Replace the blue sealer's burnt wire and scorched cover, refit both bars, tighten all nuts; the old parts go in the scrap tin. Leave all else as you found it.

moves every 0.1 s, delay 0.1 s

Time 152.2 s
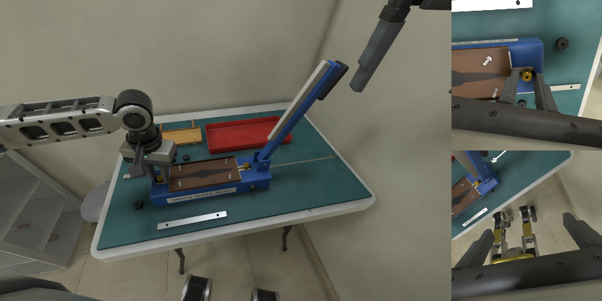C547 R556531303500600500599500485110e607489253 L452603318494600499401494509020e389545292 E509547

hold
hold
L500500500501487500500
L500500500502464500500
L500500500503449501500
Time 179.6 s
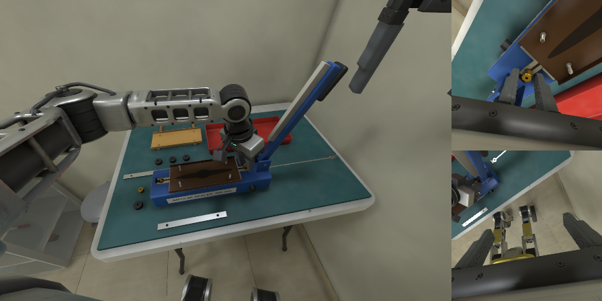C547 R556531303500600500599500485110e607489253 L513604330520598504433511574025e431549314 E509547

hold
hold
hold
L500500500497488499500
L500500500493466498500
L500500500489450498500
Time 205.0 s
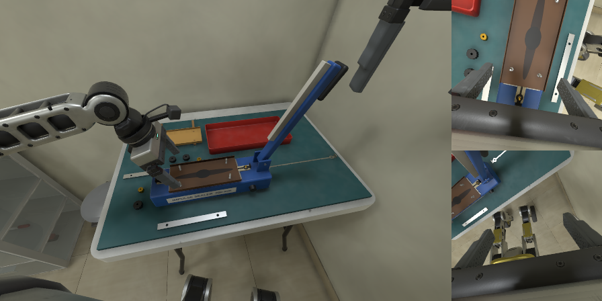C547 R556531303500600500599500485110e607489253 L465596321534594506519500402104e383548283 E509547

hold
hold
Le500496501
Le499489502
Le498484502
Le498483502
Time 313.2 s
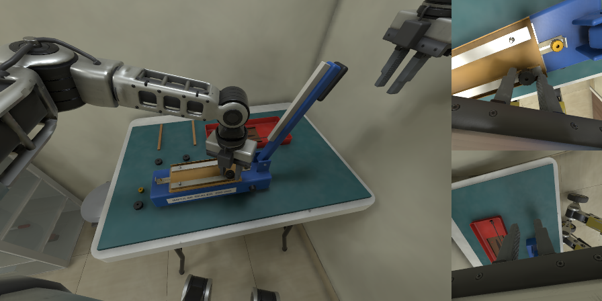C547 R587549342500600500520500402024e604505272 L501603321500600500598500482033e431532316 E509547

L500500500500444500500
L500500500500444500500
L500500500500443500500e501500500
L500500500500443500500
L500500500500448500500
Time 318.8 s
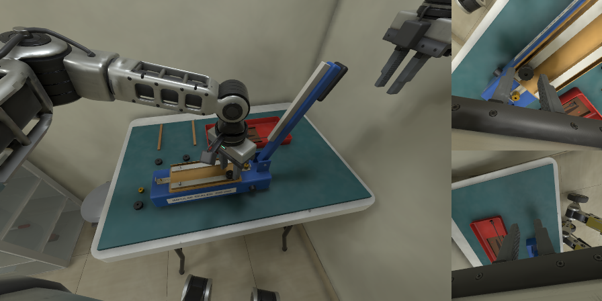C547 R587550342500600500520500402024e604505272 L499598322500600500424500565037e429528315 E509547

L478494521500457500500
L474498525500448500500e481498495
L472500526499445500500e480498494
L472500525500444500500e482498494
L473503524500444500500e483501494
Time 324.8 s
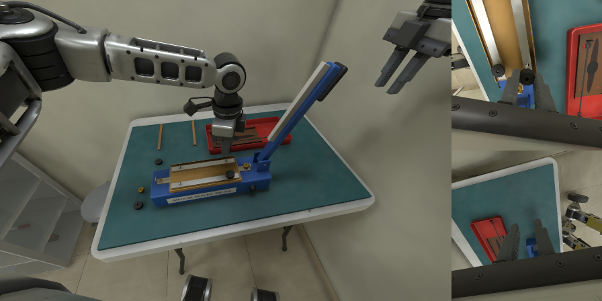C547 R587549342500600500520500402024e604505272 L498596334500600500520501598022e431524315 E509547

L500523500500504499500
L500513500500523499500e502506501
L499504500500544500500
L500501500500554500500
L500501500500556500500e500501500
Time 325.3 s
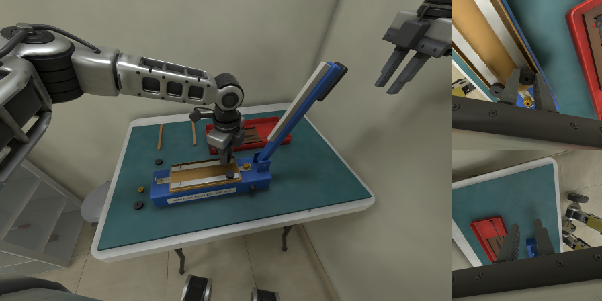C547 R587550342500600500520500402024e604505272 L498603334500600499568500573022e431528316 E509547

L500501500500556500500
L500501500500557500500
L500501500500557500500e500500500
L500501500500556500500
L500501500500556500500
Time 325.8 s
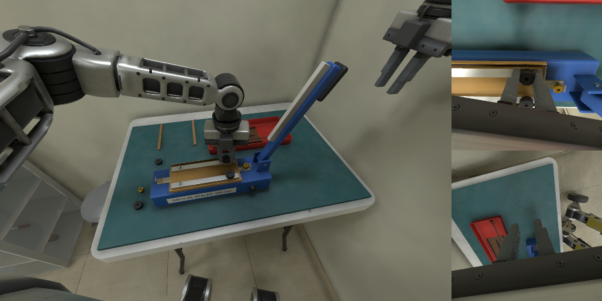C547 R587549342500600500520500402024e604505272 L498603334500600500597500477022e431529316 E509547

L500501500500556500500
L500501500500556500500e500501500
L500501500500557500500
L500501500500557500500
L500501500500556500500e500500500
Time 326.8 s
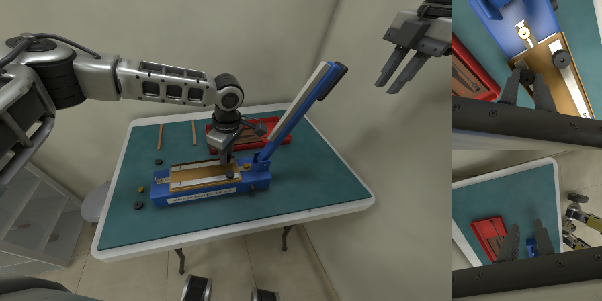C547 R587550342500600500520500402024e604505272 L498603334500600500430500429022e431531316 E509547

L500500500500556500500
L500500500500556500500
L500500500500556500500e500500500
L500500500500556500500
L500500500500556500500
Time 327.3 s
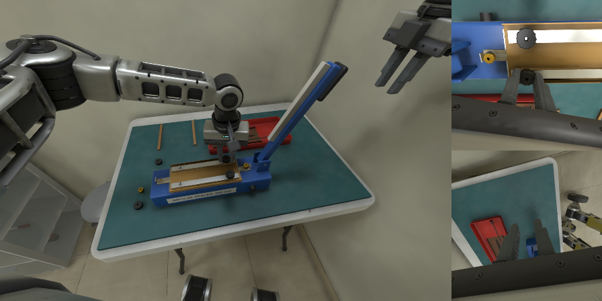C547 R587549342500600500520500402024e604505272 L498603334500600500403500526022e430531316 E509547

L500500500500557500500e500501500
L500500500500553500500
L500500500500533500500
hold
L500500500500502500500
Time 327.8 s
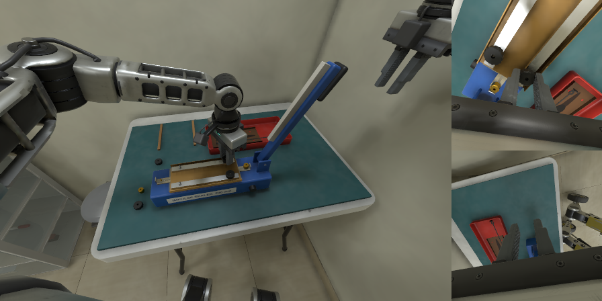C547 R587549342500600500520500402024e604505272 L498603334501600500444500583022e430532316 E509547

hold
hold
L500500500500500500511
hold
hold
hold
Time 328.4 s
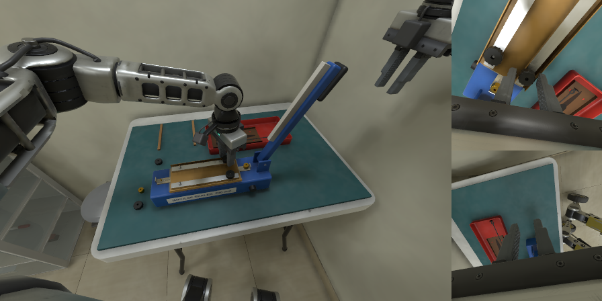C547 R587549342500600500520500402024e604505272 L498603334500600500445500583033e430532316 E509547

L500500500500496500500
L500500500500476500500e501496500
L500500500500455500500
L500499500500445500500
L500500500500443500500e501498500
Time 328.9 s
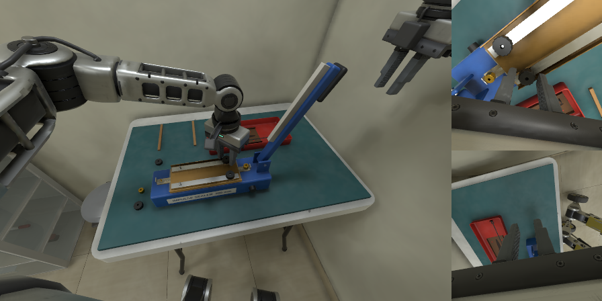C547 R587550342500600500520500402024e604505272 L498603334500600500409500541033e430532316 E509547

L500500500500443500500
L500500500500443500500
L500500500500443500500e500499500
L499500500499443500500
L500500500500443500500e501497500
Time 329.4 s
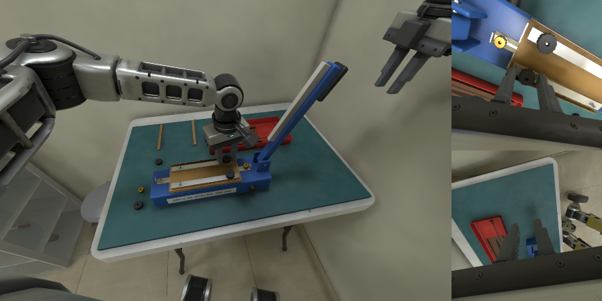C547 R587550342500600500520500402024e604505272 L498603334500600500420500440033e430531316 E509547

L500500500500443500500
L501500500500443500500
L500500500500443500500e501498500
L500500500500443500500
L500499500500443500500
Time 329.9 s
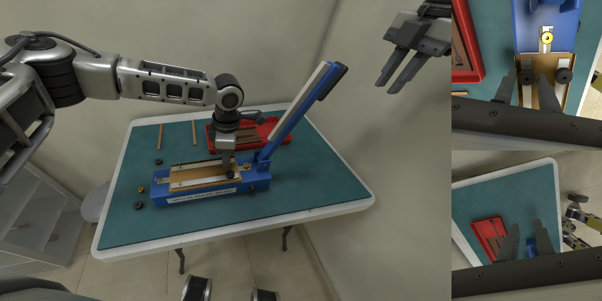C547 R587549342500600500520500402024e604504272 L498602334500600500515500401033e431530316 E509547

L500500500500443500500e501497500
L500500500500443500500
L500500500500443500500
L500501500500443500500e501498500
L500500500500443500500
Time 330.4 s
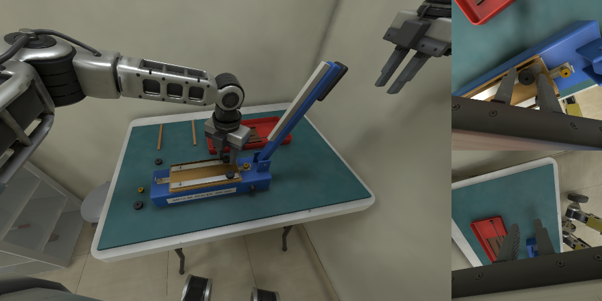C547 R587549342500600500520500402024e604504272 L498603334499600500594501466033e431529316 E509547

L500500500500443499500
L500500500500443499500e500498500
L500500500500447500500
L500499500500467500500
L500500500500488500500
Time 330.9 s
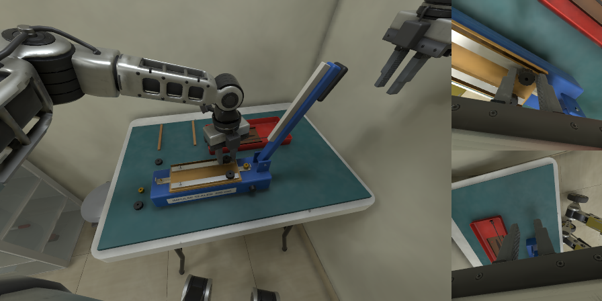C547 R587550342500600500520500402024e604505272 L498603334500600500584500554033e431528316 E509547

hold
hold
L500500500500500500467
hold
hold
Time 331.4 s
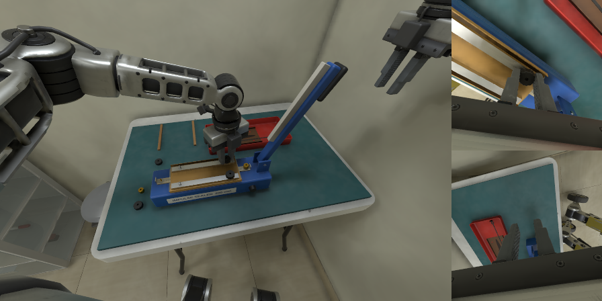C547 R587550342500600500520500402024e604505272 L498603334500600500583500556022e431528316 E509547

hold
L500500500500504500500
L500500500500524500500
L500500500500546500500e500501500
L500500500500555500500
L500500500500557500500e500500500
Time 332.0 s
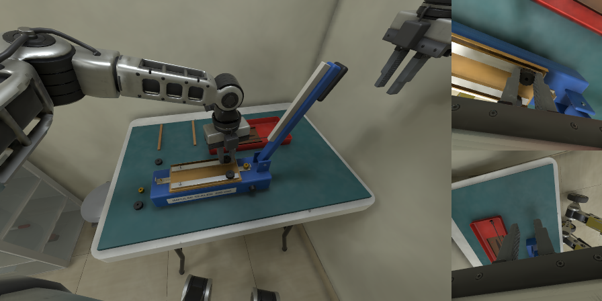C547 R587549342500600500519500402024e604505272 L498602335500600500599500514022e431529316 E509547

L500500500500557500500
L500500500500557500500
L500500500500557500500e500501500
L500500500500557500500
L500500500500557500500
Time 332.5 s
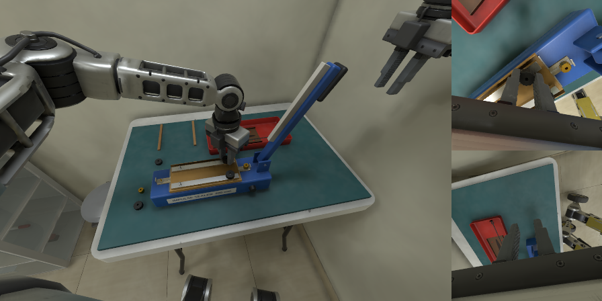C547 R587550342500600500519500402024e604505272 L498603334500600500560500420022e431530316 E509547

L500500500500557500500e500500500
L500500500500557500500
L500500500500557500500
L500500500500557500500e500501500
L500500500500557500500
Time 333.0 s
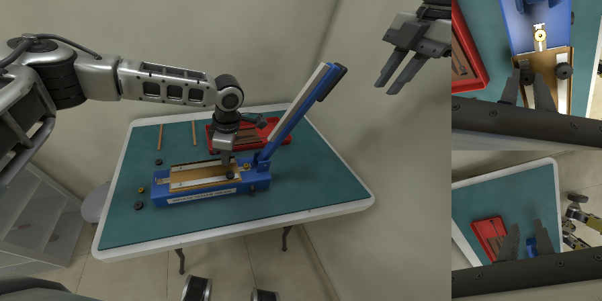C547 R587550342500600500520500402024e604505272 L498603334500600500458500409022e431531316 E509547

L500500500500557500500
L500500500500557500500e500501500
L500500500500557500500
L500500500500557500500e500500500
L500500500500557500500
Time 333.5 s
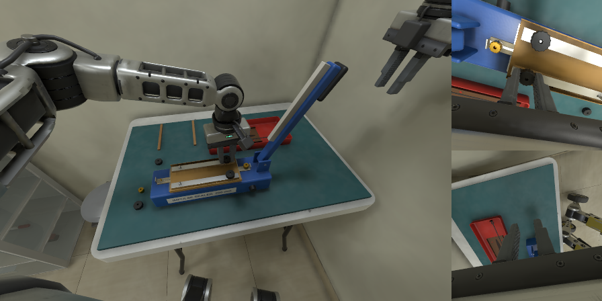C547 R587549342500600500519500402024e604505272 L498603334500600500402500482022e431531316 E509547

L500500500500557500500e500500500
L500500500500557500500
L500500500500554500500
L500500500500534500500
L500500500500512500500
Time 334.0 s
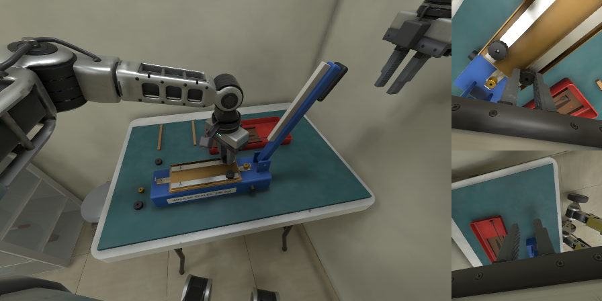C547 R587550342500600500520500402024e604505272 L498603334500600500441500581022e430532316 E509547

hold
hold
L500500500500500500511
hold
hold
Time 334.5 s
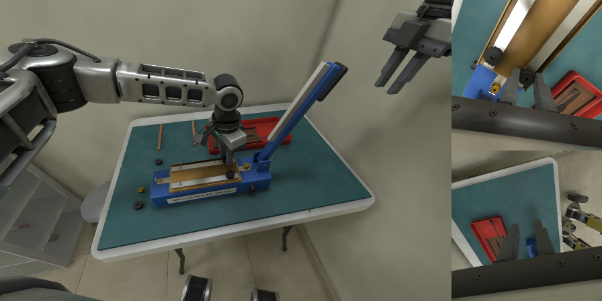C547 R587550342500600500520500402024e604505272 L498603334500600500445500583033e430532316 E509547

hold
L500500500500487500500e501495500
L500500500500464500500
L500500500500449500500
L500501500500444500500e501498500
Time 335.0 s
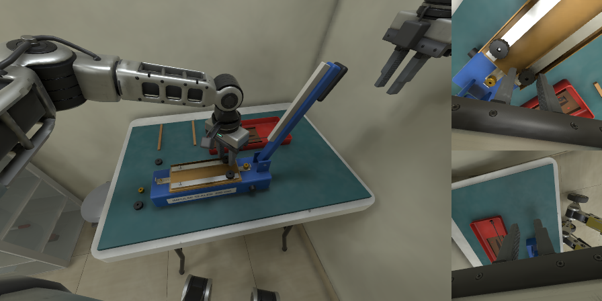C547 R587550342500600500520500402024e604505272 L498603334500600500414500551033e430532316 E509547

L500500500500443500500
L500499500500443500500
L500500500500443500500
L500501500500443500500e501497500
L500500500500443500500
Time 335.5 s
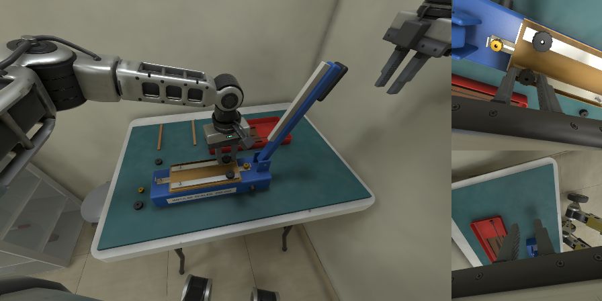C547 R587549342500600500520500402024e604505272 L498603334500600500414500449033e431531316 E509547

L500499500500443500500
L500500500500443500500e500500500
L500500500500443500500
L500500500500443500500e501497500
L500500500500443500500
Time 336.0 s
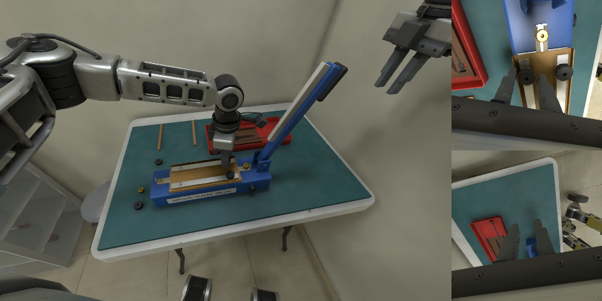C547 R587550342500600500520500402024e604505272 L498603334500600500504500400033e431530316 E509547

L500500500500443500500
L500500500500443500500e501498500
L500500500500443499500
L501500500500443499500
L500501500500443500500e501498500
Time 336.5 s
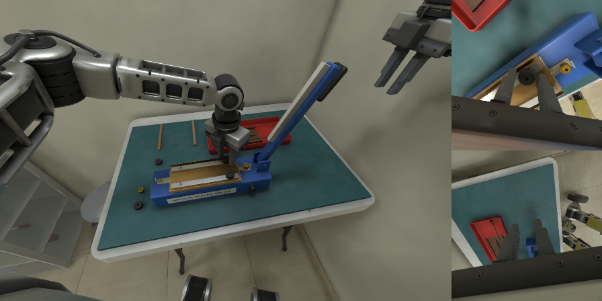C547 R587550342500600500520500402024e604505272 L498603334500600500590500456033e431530316 E509547

L500500500500443500500
L500499500500443500500e501497500
L500500500500443500500
L500500500500456500500
L500500500500479500500e501498500
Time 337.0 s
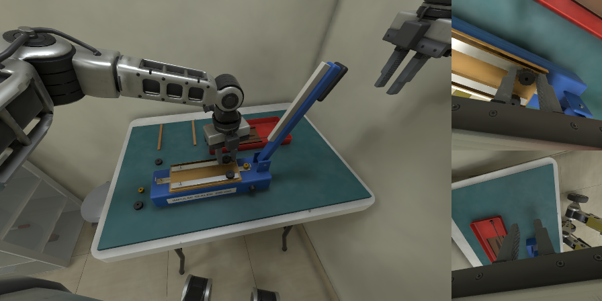C547 R587550342500600500519500402024e604505272 L498603334500600500586500551033e431529316 E509547

L500500500500494500500
hold
hold
L500500500500501500467
hold
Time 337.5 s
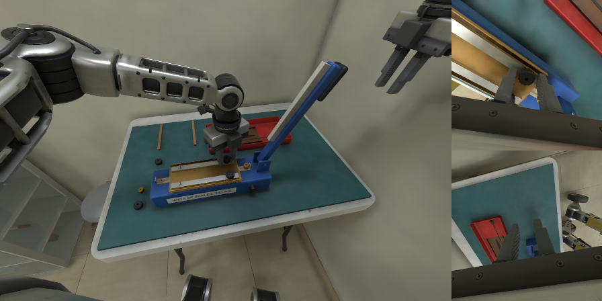C547 R587549342500600500519500402024e604505272 L498603334500600500583500556033e432528316 E509547

hold
hold
L500500500500513500500
L500500500500535500500
L500500500500551500500e500500500
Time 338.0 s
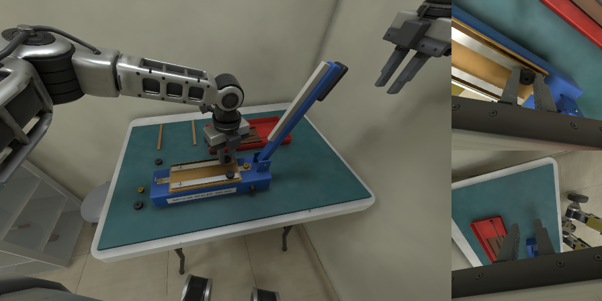C547 R587549342500600500520500402024e604505272 L498603334500600500594500534022e431529316 E509547

L500500500500556500500
L500500500500557500500
L500500500500557500500e499502500
L500500500500557500500
L500500500500557500500
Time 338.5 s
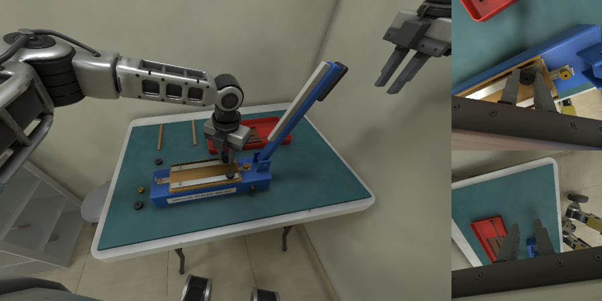C547 R587550342500600500520500402024e604505272 L498603334500600500582500443022e431529316 E509547

L500500500500557500500e500500500
L500500500500557500500
L500500500500557500500
L500500500500557500500e500501500
L500500500500557500500
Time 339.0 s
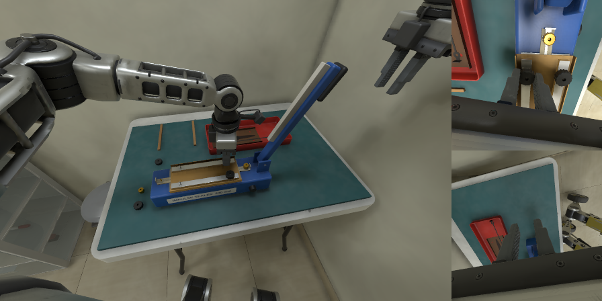C547 R587550342500600500519500402024e604505272 L498603334500600500478500402022e431530316 E509547

L500500500500557500500
L500500500500557500500e500500500
L500500500500557500500
L500500500500557500500
L500500500500557500500e500500500
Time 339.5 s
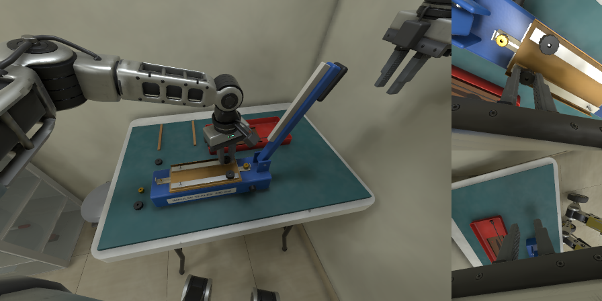C547 R587550342500600500520500402024e604505272 L498603334500600500404500472022e430532316 E509547

L500500500500558500500
L500500500500558500500
Re499500500 L500500500500557500500e500500500
L500500500500557500500
L500500500500544500500
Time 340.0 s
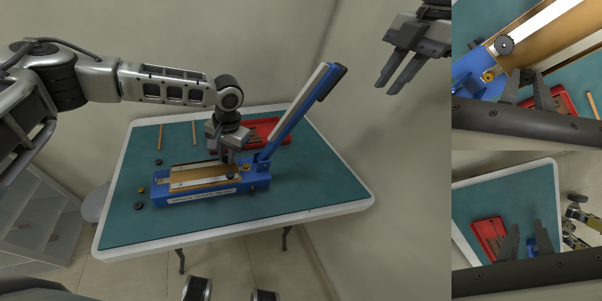C547 R587550342500600500519500402024e604504272 L498603334500600500430500571022e431532316 E509547

L500500500500521500500
hold
hold
L500500500500500500511
hold
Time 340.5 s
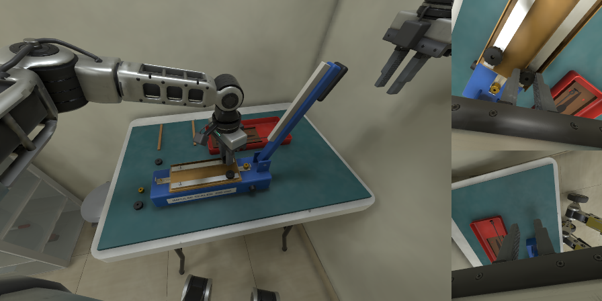C547 R587550342500600500519500402024e604504272 L498603334500600500444500583027e430532316 E509547

hold
hold
L500500500500496500500
L500500500500477500500e501496500
L500500500500456500500
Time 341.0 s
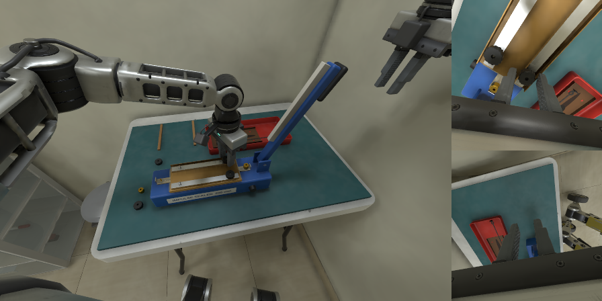C547 R587550342500600500520500402024e604504272 L498603334500600500433500574033e431531316 E509547

L500500500500446500500
L500500500500444500500
L500500500500443500500e501496500
L500500500500443500500
L500500500500444500500
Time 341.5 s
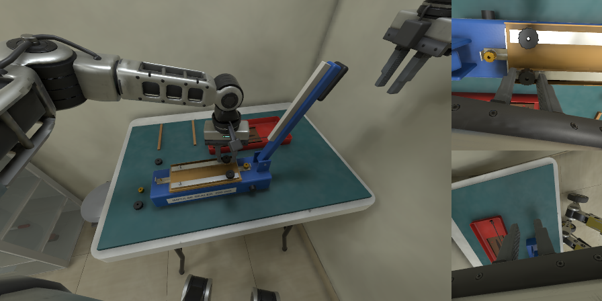C547 R587549342500600500520500402024e604504272 L498603334500600500402500479033e431530316 E509547

L500500500500444500500
L500500500500444500500e500499500
L500500500500444500500
L500500500500444500500e501497500
L500500500500444500500
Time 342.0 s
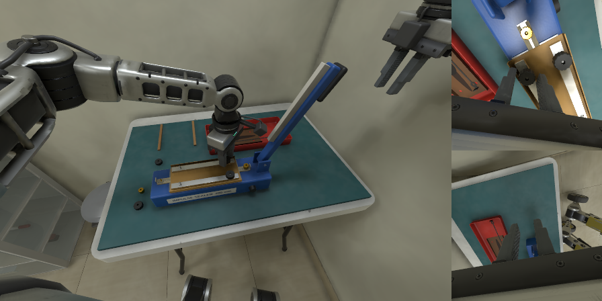C547 R587550342500600500520500402024e604504272 L498603334500600500469500405033e431531316 E509547

L500500500500444500500
L500500499500443500500e501498500
L500500500500443500500
L500499500500444500500e501497500
L500500500499444500500
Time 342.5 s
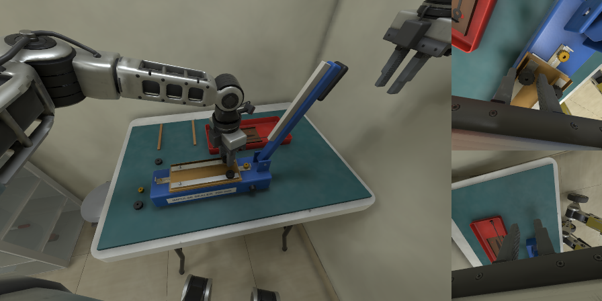C547 R587549342500600500519500402024e604504272 L498603334500600500568500427033e431530316 E509547

L500500500500444500500e501497500
L500501500500444500500
L500500500500444500500
L500500500500444500500e501498500
L500500500500444500500
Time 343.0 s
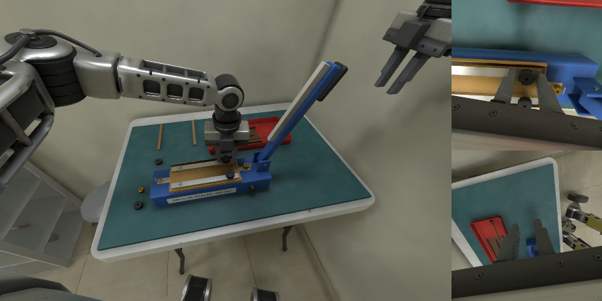C547 R587549342500600500519500402024e604504272 L498603334500600500597500523033e431529316 E509547

L500500500500443500500e501497500
L500500500500443500500
L500500500500444500500
L500500500500448500500e501497500
L500500500501467500500
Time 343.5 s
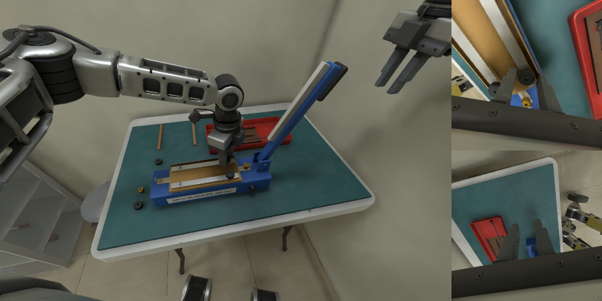C547 R587549342500600500520500402024e604504272 L498603334500600499530501596033e432528316 E509547

hold
hold
hold
L500500500500500500467
hold
hold
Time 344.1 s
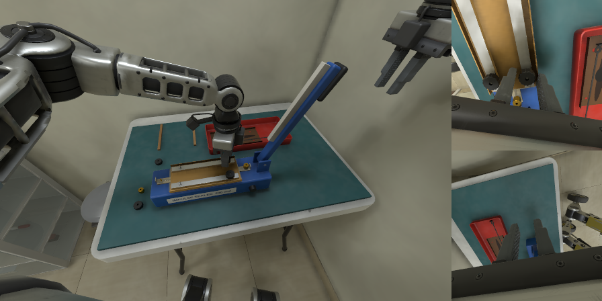C547 R587550342500600500520500402024e604504272 L498603334500600500519500598022e432527316 E509547

hold
L500500500499513500500
L500500500499537500500
L500500500500553500500e500500500
L500500500500558500500
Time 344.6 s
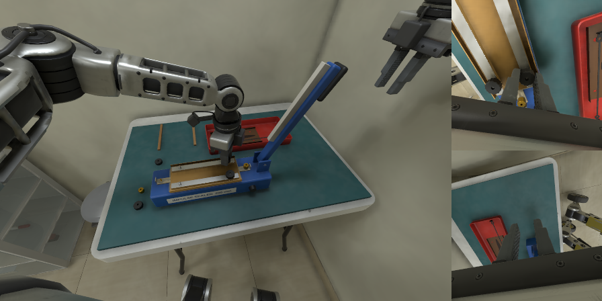C547 R587550342500600500520500402024e604504272 L498603334500600500553500585022e432528316 E509547

L500500500499559500500
L500500500500559500500
L500500500500559500500e500500500
L500500500500559500500
L500500500500559500500
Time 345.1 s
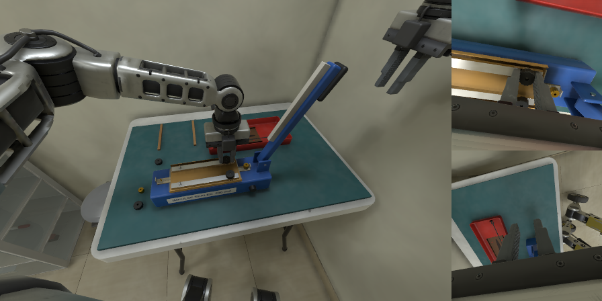C547 R587550342500600500520500402024e604504272 L498603334500600500600500491022e431529316 E509547

L500500500500559500500e500500500
L500500500500559500500
L500500500500559500500
L500500500500559500500
L500500500500559500500e500500500
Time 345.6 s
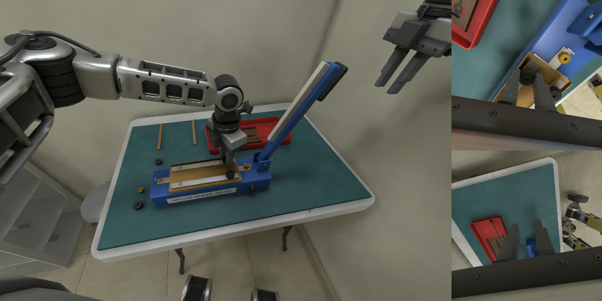C547 R587549342500600500520500402024e604504272 L498603334500600500536500407022e431531316 E509547

L500500500500559500500
L500500500500560500500
L500500500500559500500e500501500
L500500500500559500500
L500500500500559500500
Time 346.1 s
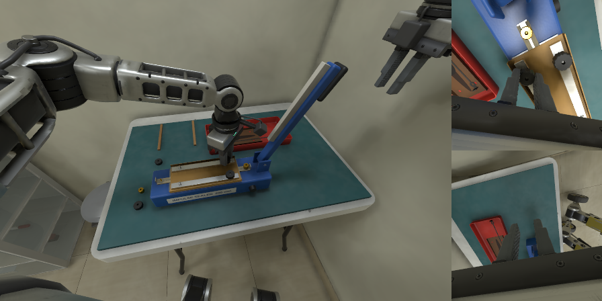C547 R587550342500600500519500402024e604504272 L498603334500600500433500426022e431531316 E509547

L500500500500559500500e500499500
L500500500500560500500
L500500500500561500500
L500500500500548500500
L500500500501524500500
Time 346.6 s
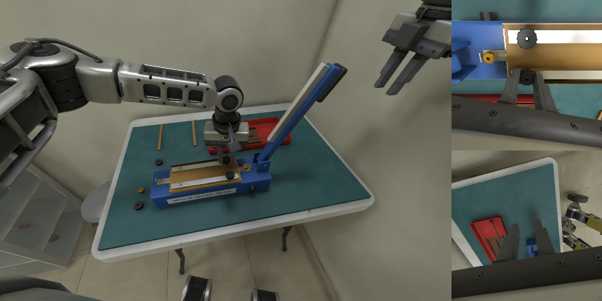C547 R587550342500600500520500402024e604504272 L498604334500600500403500523024e431533316 E509547

L500500500501508500500
hold
hold
L500500500499515500500e501497500
L500500500499526500500
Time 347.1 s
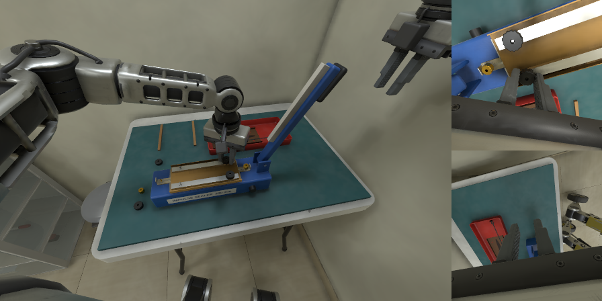C547 R587550342500600500520500402024e604504272 L498604334500600500407500537024e431532316 E509547

L500500500500519500500
L500500500500507500500
hold
hold
L500500500500500500514
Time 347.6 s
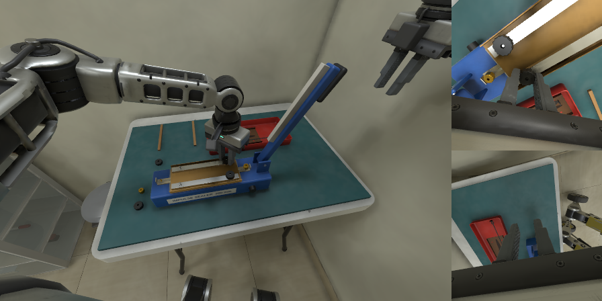C547 R587550342500600500520500402024e604504272 L498604335500600500418500557023e431532316 E509547

hold
hold
hold
L500498500
L500492500
L498485500500498500500
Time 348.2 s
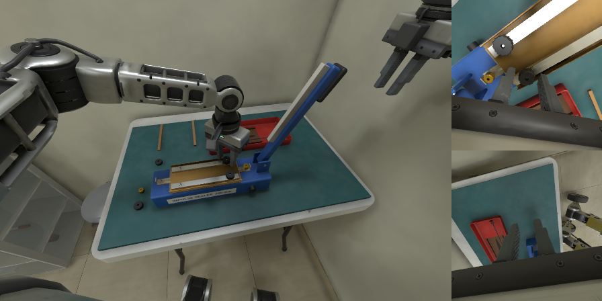C547 R587550342500600500520500402024e604504272 L498603334500600500418500557037e431531316 E509547

L489483503500486500500
L478486507500471500500
L468496510500458500500e474495493
L461505512500449500500e471497491
L458510512500445500500e469500489
